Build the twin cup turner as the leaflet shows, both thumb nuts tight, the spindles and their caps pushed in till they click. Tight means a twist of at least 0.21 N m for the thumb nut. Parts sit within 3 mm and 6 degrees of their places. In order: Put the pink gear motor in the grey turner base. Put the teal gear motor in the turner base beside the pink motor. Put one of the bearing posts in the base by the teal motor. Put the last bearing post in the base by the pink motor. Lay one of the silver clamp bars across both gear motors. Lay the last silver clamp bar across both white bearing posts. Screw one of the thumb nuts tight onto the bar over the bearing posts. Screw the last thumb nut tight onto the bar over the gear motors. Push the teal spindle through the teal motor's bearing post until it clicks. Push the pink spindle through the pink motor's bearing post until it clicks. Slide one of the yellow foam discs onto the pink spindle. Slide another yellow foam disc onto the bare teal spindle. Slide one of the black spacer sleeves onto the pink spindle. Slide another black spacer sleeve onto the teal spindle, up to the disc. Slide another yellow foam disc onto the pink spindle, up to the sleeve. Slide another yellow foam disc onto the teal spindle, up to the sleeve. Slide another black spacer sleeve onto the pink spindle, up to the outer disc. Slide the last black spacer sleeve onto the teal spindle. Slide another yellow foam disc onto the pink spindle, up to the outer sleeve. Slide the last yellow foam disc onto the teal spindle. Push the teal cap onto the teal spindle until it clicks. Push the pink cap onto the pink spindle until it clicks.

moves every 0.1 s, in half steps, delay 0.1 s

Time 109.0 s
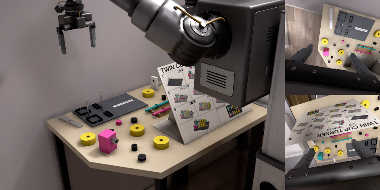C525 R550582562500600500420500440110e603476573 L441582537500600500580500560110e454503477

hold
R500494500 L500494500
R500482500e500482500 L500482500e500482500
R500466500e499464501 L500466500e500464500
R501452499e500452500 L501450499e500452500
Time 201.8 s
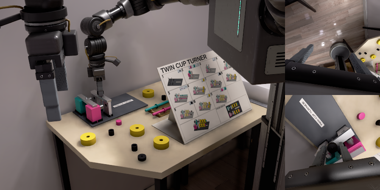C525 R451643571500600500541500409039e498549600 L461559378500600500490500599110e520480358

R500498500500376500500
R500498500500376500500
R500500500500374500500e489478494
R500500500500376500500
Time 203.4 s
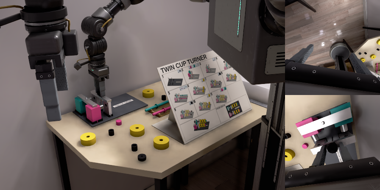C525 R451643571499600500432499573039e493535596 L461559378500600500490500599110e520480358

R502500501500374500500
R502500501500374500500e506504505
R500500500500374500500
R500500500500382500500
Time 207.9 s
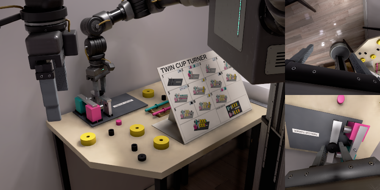C525 R451643571500600500466500406038e499553600 L461559378500600500490500599110e520480358

R501500498500382500500e491480498
R502500501500382500500
R500498500500382500500
R502500501500380500500
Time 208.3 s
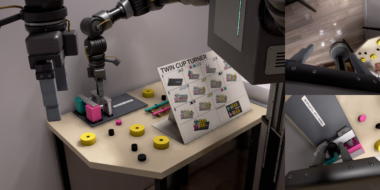C525 R451643571500600500546500411038e498549600 L461559378500600500490500599110e520480358

R500500500500382500500
R500500500500380500500
R501500498500382500500e491480495
R500500500500382500500
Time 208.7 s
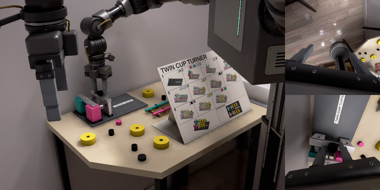C525 R451643571500600500597500474038e497546600 L461559378500600500490500599110e520480358

R500498500500382500500
R500498500500382500500
R500498500500390500500
R500500500500426500500
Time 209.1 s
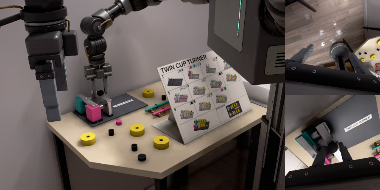C525 R451643571500600500585500553038e496543599 L461559378500600500490500599110e520480358

R500500500
hold
hold
R500500500500542500461
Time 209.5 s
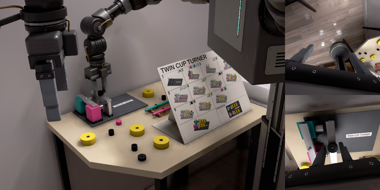C525 R451643571500600500571500571038e496543599 L461559378500600500490500599110e520480358

R500500500500584500500e500508500
R500500500500608500500
R501500498500610500500
R500500500500610500500
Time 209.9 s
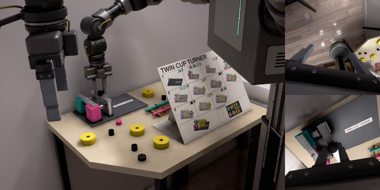C525 R451643571500600500595500533030e496544599 L461559378500600500490500599110e520481358

R500500500500604500500
R500500500500568500500
R500500500500530500500
hold
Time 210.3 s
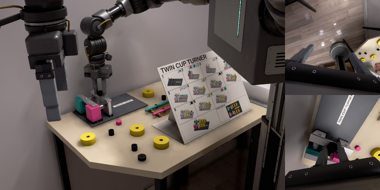C525 R451643571500600500595500468027e498547600 L461559378500600500490500599110e520480358

hold
R500500500500504500512
hold
hold
hold
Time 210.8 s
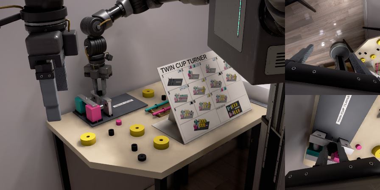C525 R451643571500600500594500467035e498547600 L461559378500600500490500599110e520480358

hold
hold
R502484497500498500512
R507470488500492500500
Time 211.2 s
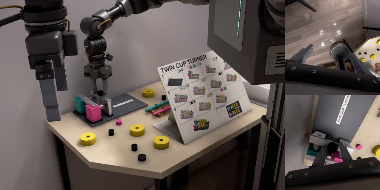C525 R451643571500600500594500466046e498547600 L461559378500600500490500599110e520480358

R518470461500476500500e494478498
R534484430500458500500
R545500403500440500500
R551512393501432498500
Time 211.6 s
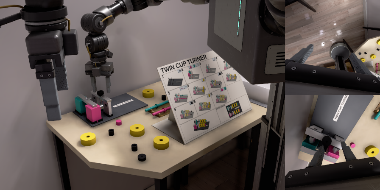C525 R456638562500600500599500486051e496545599 L461559378500600500490500599110e520480358

R552520388501430498500
R553522387500428500500
R554522390500430500500e461516436
R554522390498430499500
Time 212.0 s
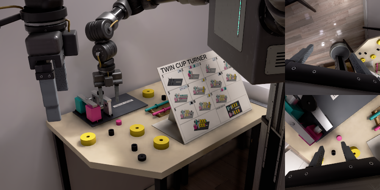C525 R466642539500600501594500535051e488549587 L461559378500600500490500599110e520480358

R552522391498430499500
R555524388498428499500
R553524387500428500500
R552524388500430500500
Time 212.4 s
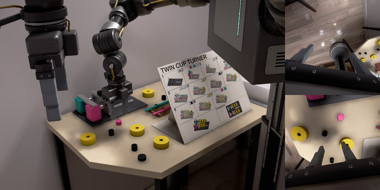C525 R477647517500600500566500576051e481554569 L461559378500600500490500599110e520480358

R551526390500430500500
R554528390500430500500e483524385
R551528393499430502500e492522384
R550528397497434500500e500522390
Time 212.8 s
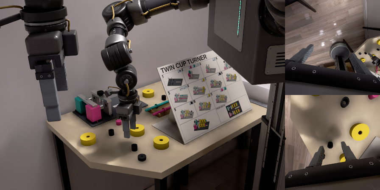C525 R488652495500600501522499598051e478559546 L461559378500600500490500599110e520480358

R540530420498448499500
R526528447500466500500
R511518476500484500500
hold
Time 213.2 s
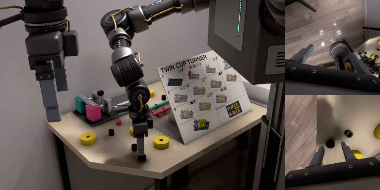C525 R495658480500600500489500599051e479563532 L461559378500600500490500599110e520480358

hold
hold
hold
R500508500
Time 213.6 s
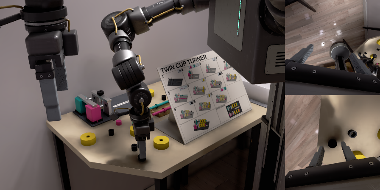C525 R495658480500600500488500599051e479564532 L461559378500600500490500599110e520480358

R500518500
R500526503
R500526503
R502524501
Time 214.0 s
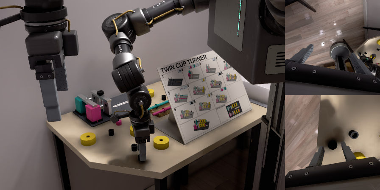C525 R495662480500600500488500599051e480566532 L461559378500600500490500599110e520480358

R501518498
R500510500
hold
R500500500
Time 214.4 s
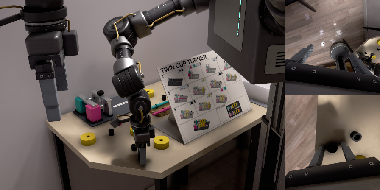C525 R495665480500600500488500599051e481568532 L461559378500600500490500599110e520480358

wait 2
R500500500499498502460
R500500500499498502460
R502500501500500500460
R502500501500502500460
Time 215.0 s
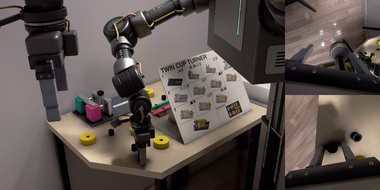C525 R495665480499600500487500599040e481568532 L461559378500600500490500599110e520480358

R500500500500500500467
hold
hold
hold
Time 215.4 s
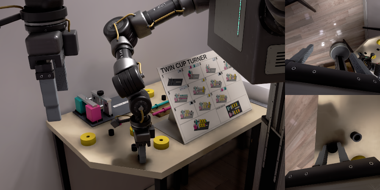C525 R495665480500600500488500599028e481568532 L461559378500600500490500599110e520480358

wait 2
R496482505500498500500
R492466514500492500500
R472452539500478500500
R453450567501462498500
R435452589501450498500
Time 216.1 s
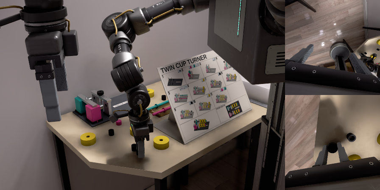C525 R491658485499600500477500597028e478560540 L462559378500600500490500599110e520480358

R432460599500446500500
R430464603500444500500
R427464603500444500500e504438592
R425466602500444500500
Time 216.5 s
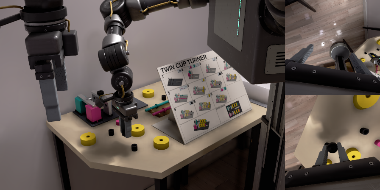C525 R477650505500600500443500582028e477548559 L461559378500600500490500599110e520480358

R428468601500444500500
R427468603500442500500
R426468604500442500500
R426470604500442500500
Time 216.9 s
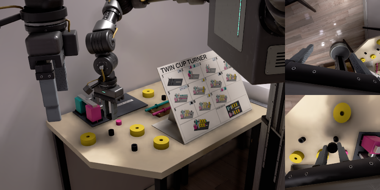C525 R463644525500600500416500554028e480539574 L461559378500600500490500599110e520480358

R427472603502442501500
R427474603502442501500e512462530
R427476603502444501500e511474524
R432484594500448500500e506494518
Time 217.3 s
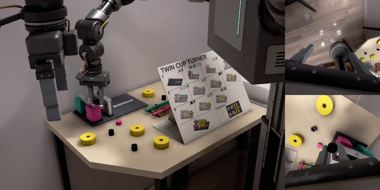C525 R448638546500600500401500516028e484532582 L461559378500600500490500599110e520480358

R443496580500456500500
R462508554502470501500
R480510525502484501500
R495510506
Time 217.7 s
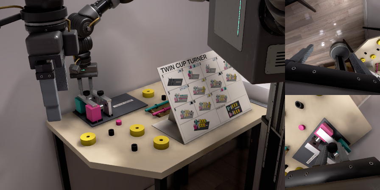C525 R438638561500600500400500490028e484533582 L461559378500600500490500599110e520480358

hold
hold
hold
hold
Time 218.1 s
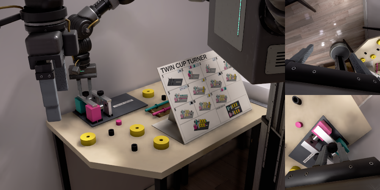C525 R437639561500600500401500489028e484533582 L461559378500600500490500599110e520480358

R501504498
R501506498
R501508498
R500510500
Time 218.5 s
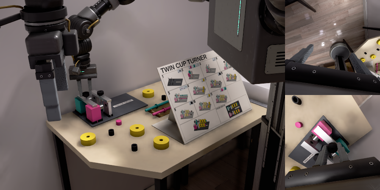C525 R437639561500600500401500489028e483534582 L461559378500600500490500599110e520480358

R500512500
R500512500500508500500
R500510500500546500500
R500504500500588500500
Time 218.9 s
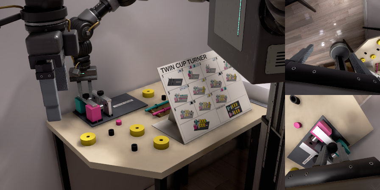C525 R437642561500600500400500494028e483537581 L461559378500600500490500599110e520480358

R501500498499612502500
R500500500499620502500
R500500500500620500500
R500500500500620500500
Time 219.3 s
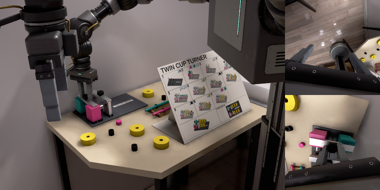C525 R437642561500600500424500565028e485541583 L461559378500600500490500599110e520480358

R500500500499618502500
R500500500500618500500
R500500500500620500500
R500500500500620500500
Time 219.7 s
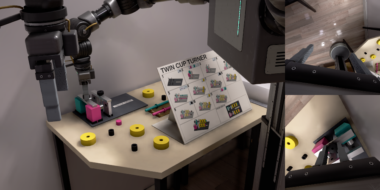C525 R437642561500600500497500600028e487546585 L461559378500600500490500599110e520480358

R500500500500620500500
R500500500500620500500
R500500500500620500500e504516501
R500500500500620500500
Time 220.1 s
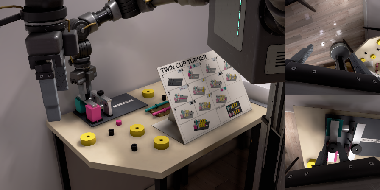C525 R437642561500600500573500569028e488550585 L461559378500600500490500599110e520480358

R500500500500618500500
R500500500500620500500e502504501
R500500500500620500500
R502500501500618500500e497496500
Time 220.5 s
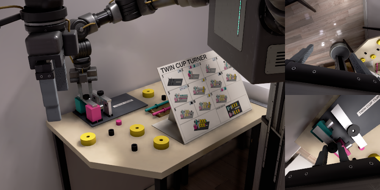C525 R437642561500600500600500492028e488552585 L461559378500600500490500599110e520480358

R502500501500618500500
R503500500500620500500e499494502
R501500498500622500500e498496499
R501500498500620500500
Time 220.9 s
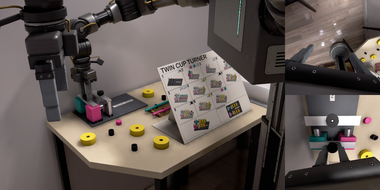C525 R437642561500600500562500421028e488552585 L461559378500600500490500599110e520480358

R501500498500620500500e498500499
R501500498500620500500
R501500498500622500500e501508498
R501500498500612500500
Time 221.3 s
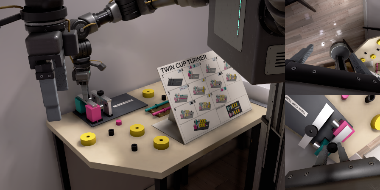C525 R437642561500600500483500402028e488553585 L461559378500600500490500599110e520480358

R501500498500574500500
hold
hold
R501500498500500500500
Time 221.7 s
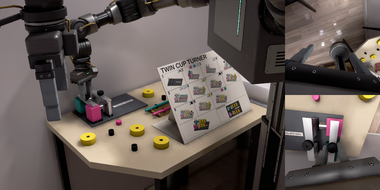C525 R437642561500600500443500418028e489554585 L461559378500600500490500599110e520480358

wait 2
R501500498500492500511
R501498498500478500500
R501498498500440500500
R499498502500402500500e494480501
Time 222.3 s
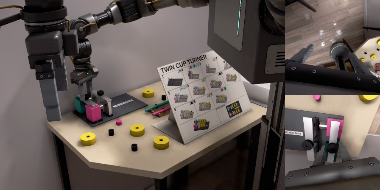C525 R438642560500600500452500413039e489554585 L461559378500600500490500599110e520480358

R500500503500382500500
R500498500500378500500
R500500500500376500500
R500500500500376500500e492476497
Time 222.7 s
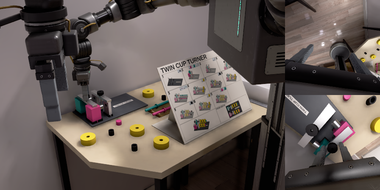C525 R437642561500600500530500405039e487550585 L461559378500600500490500599110e520480358

R500500500500378500500
R500498500500378500500
R500500500500376500500
R500498500500378500500
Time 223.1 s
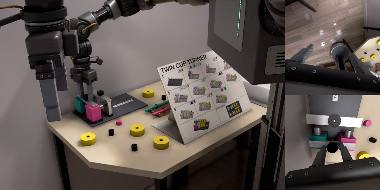C525 R437642561500600500592500460039e486545585 L461559378500600500490500599110e520480358

R503500500500376500500e491476493
R500498500500376500500
R500500500502378501500
R500500500499378502500
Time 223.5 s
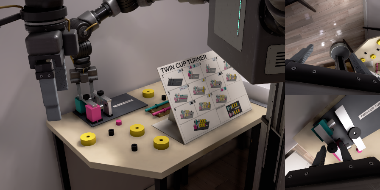C525 R437642561500600500590500543039e485541583 L461559378500600500490500599110e520480358

R500500500500378500500e493472489
R500498500500376500500
R500498500500378500500e498490496
R500498500500378500500
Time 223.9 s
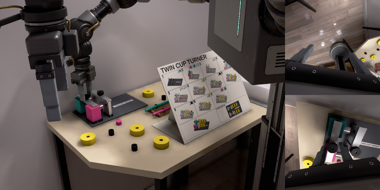C525 R437642561500600500526500597039e483536581 L461559378500600500490500599110e520480358

R502502501500378500500e505504504
R500500500500376500500e502502501
R502500501500378500500e500502503
R498498499500378500500e503498500
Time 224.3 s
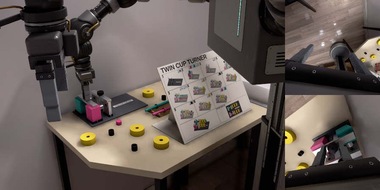C525 R438642561500600500444500583039e484537582 L461559378500600500490500599110e520480358

R500500500500378500500e502502501
R500500500500378500500e500500500
R500500500500376500500
R500498500500386500500
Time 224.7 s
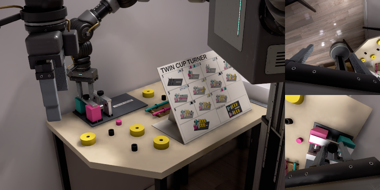C525 R437642561500600500401500512039e483536581 L461559378500600500490500599110e520481358

R501498498500426500500
R500500500500468500500
hold
hold
